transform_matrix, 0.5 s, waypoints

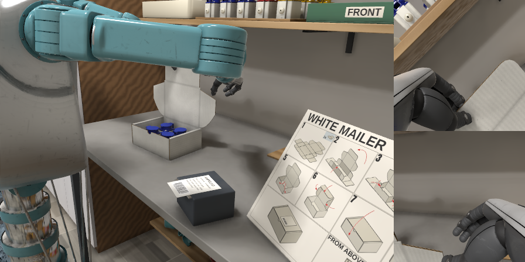R 588 -191 1036, 18 68 -71, 97 -24 2, 35, tips 15 22 124, 21 72 125, 4 72 126. L 590 37 1095, 37 -7 -93, -91 18 -37, 0, tips 16 -41 124, 21 -55 125, 5 -52 126. Base. Camera -221 -882 1269, 67 66 -33, 71 -71 2
right matrix: 0.155 0.971 0.179 0.588 0.695 -0.236 0.679 -0.191 0.702 0.019 -0.712 1.036; gripper: 0.035; thumb: 0.015 0.022 0.124; index: 0.021 0.072 0.125; middle: 0.004 0.072 0.126
left matrix: -0.188 -0.911 0.368 0.590 -0.982 0.175 -0.069 0.037 -0.001 -0.374 -0.927 1.095; gripper: 0.000; thumb: 0.016 -0.041 0.124; index: 0.021 -0.055 0.125; middle: 0.005 -0.052 0.126
base: 0.000 0.000 0.000

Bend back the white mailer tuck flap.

right matrix: 0.156 0.971 0.179 0.588 0.695 -0.236 0.679 -0.191 0.702 0.019 -0.712 1.036; gripper: 0.036; thumb: 0.015 0.021 0.125; index: 0.021 0.072 0.126
left matrix: -0.189 -0.855 0.483 0.577 -0.982 0.165 -0.091 0.037 -0.002 -0.491 -0.871 1.091; thumb: 0.017 -0.058 0.118; index: 0.020 -0.044 0.120; middle: 0.005 -0.044 0.122
